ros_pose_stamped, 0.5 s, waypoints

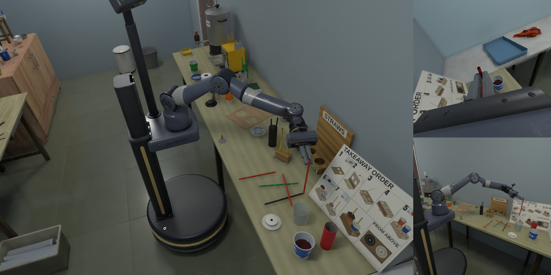R 464 -680 1127, -20 -92 -35, -98 21 1, 6. Base. Camera -37 -1369 1938, 14 76 -63, 96 -26 -11
pose: {position: {x: 0.4640, y: -0.6799, z: 1.1270}, orientation: {x: 0.519, y: -0.637, z: 0.356, w: 0.445}}
gripper: {position: 0.0061}
base: {forward: 0.0000, left: 0.0000, turn_left: 0.000}

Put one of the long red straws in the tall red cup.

pose: {position: {x: 0.4641, y: -0.6797, z: 1.1272}, orientation: {x: 0.520, y: -0.637, z: 0.356, w: 0.445}}
gripper: {position: 0.0077}
base: {forward: 0.0024, left: -0.0162, turn_left: 0.001}
